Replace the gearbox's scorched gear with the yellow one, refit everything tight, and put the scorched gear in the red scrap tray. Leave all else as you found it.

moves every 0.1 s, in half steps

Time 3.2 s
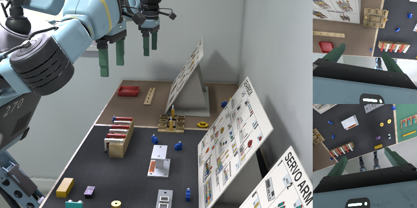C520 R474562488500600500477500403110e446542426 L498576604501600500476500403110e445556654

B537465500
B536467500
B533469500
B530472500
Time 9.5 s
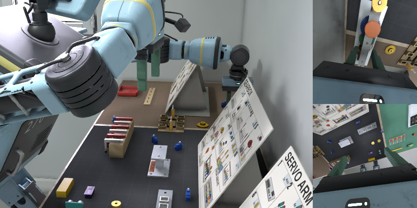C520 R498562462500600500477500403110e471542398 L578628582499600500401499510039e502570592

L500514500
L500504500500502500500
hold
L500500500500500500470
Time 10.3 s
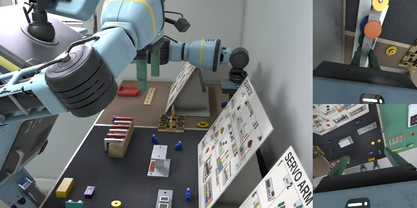C520 R498562462500600500477500403110e471542398 L578630582499600500401499511021e502571592

L502494501
L502486501
L502474501
L503458500
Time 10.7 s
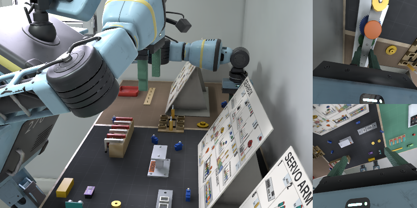C520 R499562462500600500477500403110e471542398 L578629582499600501401499511021e502570593

L502436497
L499412494
L497410498e496460502
L497418498e498456499
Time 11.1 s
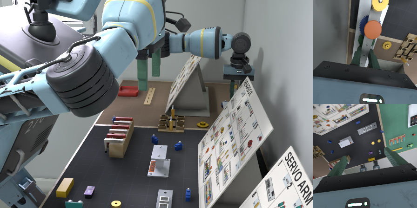C520 R498562462500600500477500403110e471542398 L579614582499600500401499511021e502564593

L495430496
L493438493498498499500
L485454484498494499500
L475470480500490500500
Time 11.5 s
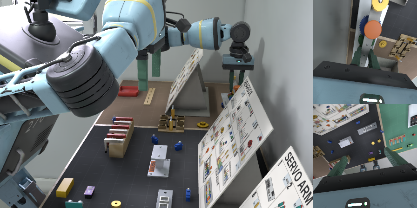C520 R498562462500600500477500403110e471542398 L576605580500600500400500507021e501559594

L477482481500492500500
L483486486500496500500
hold
L495486496
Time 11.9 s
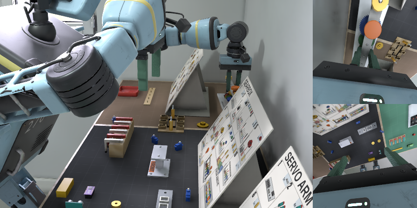C520 R498562462500600500477500403110e471542398 L574605578499600500400499504021e500559597

hold
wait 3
L497486498
L495484496
hold
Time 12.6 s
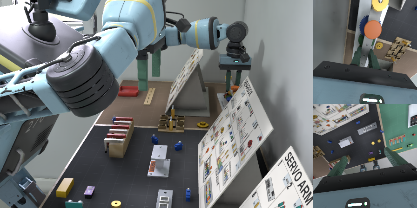C520 R498562462500600500477500403110e471542398 L573605577499600500400499504021e499559597

hold
hold
L496486499500496500500
L492486497500492500500
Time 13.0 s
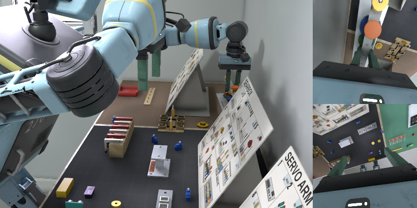C520 R498562462500600500477500403110e471542398 L573605577499600500400499502021e499559597

L486486495500488500500
L482486494500484500500
L476486492500478500500
L471488492500472500500
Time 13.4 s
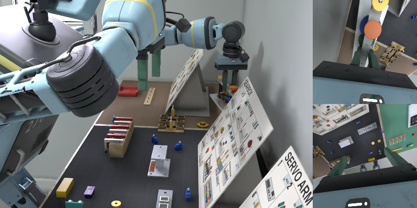C520 R498562462500600500477500403110e471542398 L569605576499600500401499487021e497560601

L471488492500472500500
L471486492500472500500
L473484490501472498500
L473486490501470498500e483494520
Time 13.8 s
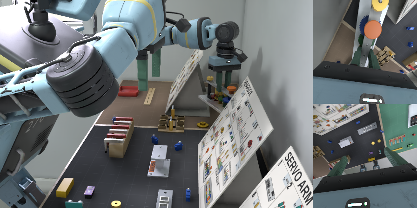C520 R498562462500600500477500403110e471542398 L563605575500600501407500464021e494561605

L473486490500470500500e487496515
L470486493499472502500e486498517
L469486492500472500500e480496520
L464488496500472500500e479498522
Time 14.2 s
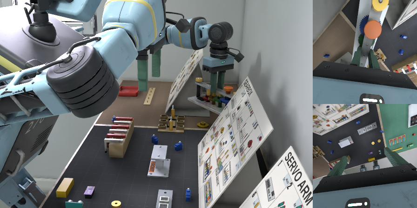C520 R498562462500600500477500403110e471542398 L557605573500600500418500443021e490561610

L456486500500472500500e472498529
L446486506500470500500e465498534
L432488512502472501500e456502540
L421484517500472500500e444504546
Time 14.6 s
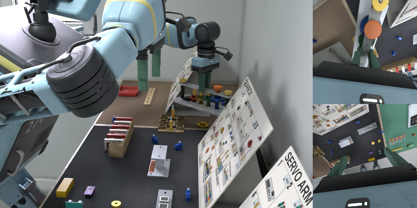C520 R498562462500600500477500403110e471542398 L544605575500600500432500426021e483561617

L416486521500472500500e438506549
L415488522500474500500e436506545
L413488521499474502500e434506541
L415486522499474502500
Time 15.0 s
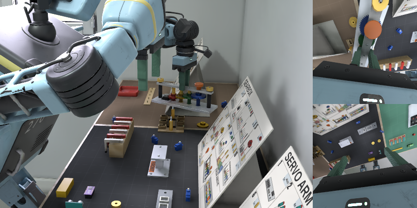C520 R498562462500600500477500403110e471542398 L526605580500600499450500413021e468563627

L414486524502474501500
L412488523502474501500
L413488521500474500500
L415488522500474500500
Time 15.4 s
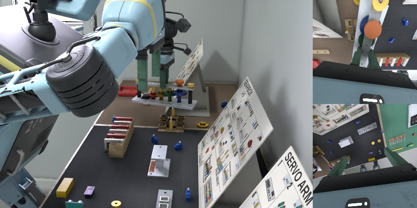C520 R498562462500600500477500403110e471542398 L507604586501600500469500405021e452565634

L415488525499474502500e420516519
L418490532499476502500e415520515
L426490545502480501500e409520510
L436490558502484501500e405514505
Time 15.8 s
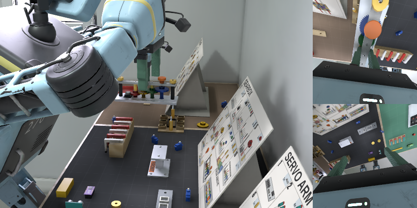C520 R498562462500600500477500403110e471542398 L491605594500600500486500401021e432569638

L448490571500490500500e401494497
L461488578e410470492
L467488583e418454487
L471486581502498501500e433462486
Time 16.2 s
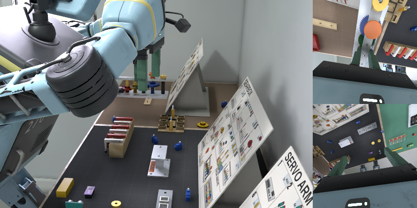C520 R498562462500600500477500403110e471542398 L482605612500600500489500401021e412564636

L473486582
L475492578
L478504565
L483518547
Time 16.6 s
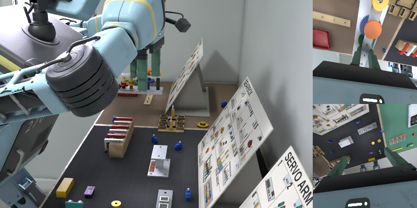C520 R498562463500600500477500403110e471542398 L478607628500600500489500401021e402561633

L490534527
L495544511e494510498
L497548500e500512500
L500546497e502508501
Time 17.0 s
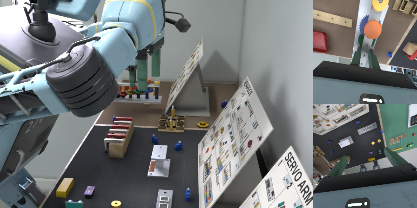C520 R498562462500600500477500403110e471542398 L477620630500600500489500401021e399563633

L500538497
L500528497
L498518499
L498508499
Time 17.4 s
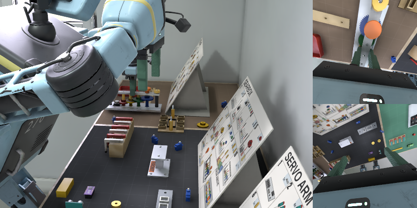C520 R498562462500600500477500403110e471542398 L477628630500600500489500401021e400564633

L498502499
L498500496
L500494497
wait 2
L500488497
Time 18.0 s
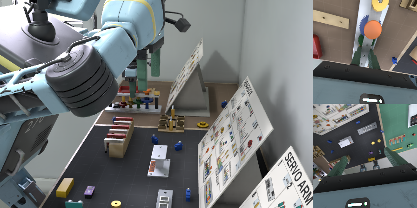C520 R498562462500600500477500403110e471542398 L477630630500600500490500401021e400564633

L500498497500500500514
L500498497500500500513
hold
hold
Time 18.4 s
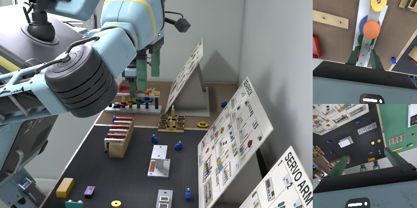C520 R498562462500600500477500403110e471542398 L477629630501600500490500401034e400564633

L499502502
hold
hold
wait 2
L502502501
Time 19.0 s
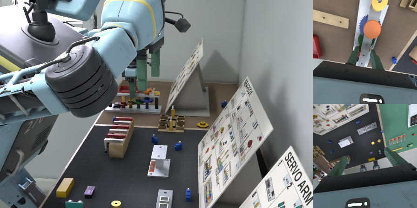C520 R498562462500600500477500403110e471542398 L477629630500600500490500401034e400564633

hold
hold
hold
R500496500 L502496501e504486501
R500484500e497484500 L502486501e509444501
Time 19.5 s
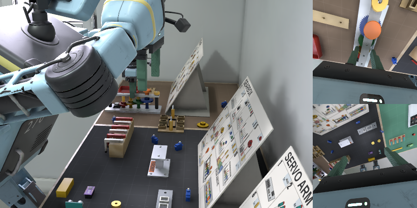C520 R498562462500600500477500403110e471542398 L477629630500600500490500401034e400562633

R497468500e494468501 L503472500e514408501
R497456500500500497500e492458504 L501458498e516394499
R498448499e493454507 L500448500500500497500e512398497
R500446500e491450506 L502448501e508410499
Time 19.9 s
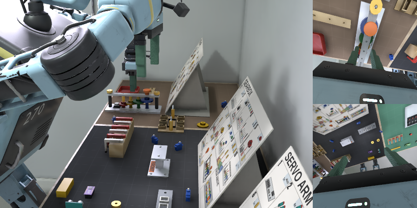C520 R498552462501600499477500403110e470533399 L477621630501600500490500401034e403541633

R499450502e489452505 L502452501e510422500
R499460502e490458503 L500460500e509436501
R499462502e490460503 L500460500e505444504
R497458500e489458505 L500460500e506444505
